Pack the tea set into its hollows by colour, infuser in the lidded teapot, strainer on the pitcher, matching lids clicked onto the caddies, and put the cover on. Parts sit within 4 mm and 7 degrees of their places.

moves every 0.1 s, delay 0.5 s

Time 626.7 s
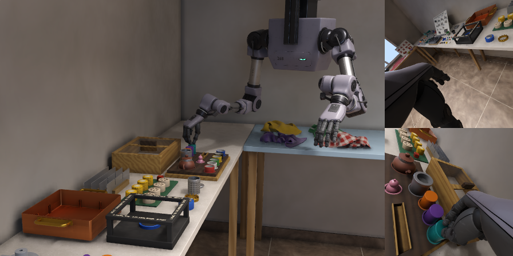C511 R502633814499600499411499455004t515537624i521556625m505556626r489540566l473538560e584592881 L624594658500600500565500576096t515512623i526395624m505394625r484394622l460398603e677574742

R501501500
hold
Ri500499499
R501501501
R501501501
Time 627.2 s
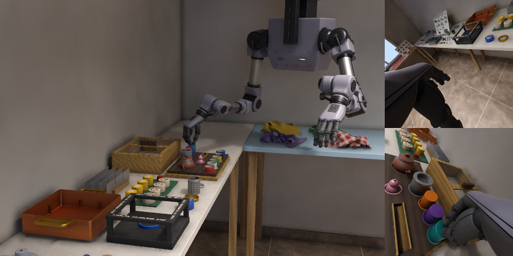C511 R502633814499600499411498455004t515538624i521557625m505556625r489540566l473538560e585592881 L624594658500600500565500576096t515512623i526395624m505394625r484394622l460398603e677574742

hold
R500499500i500500501
R499496500t500500501
R498493500m500500499
R498491500
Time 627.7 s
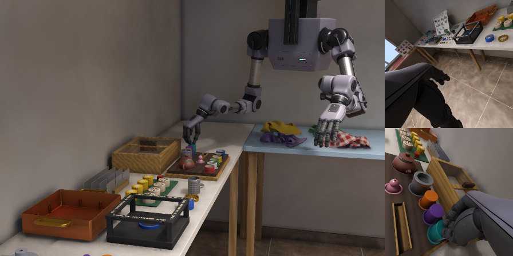C511 R502633814499600500411499455004t515537624i521556625m505556625r489540566l473538560e584592880 L624594658500600500565500576096t515512623i526395624m505394625r484394622l460398603e677574742

R500494500
R501497500m500500501
hold
Rt500500499
hold
R497500499500499499500t500498500i500502500m500502500
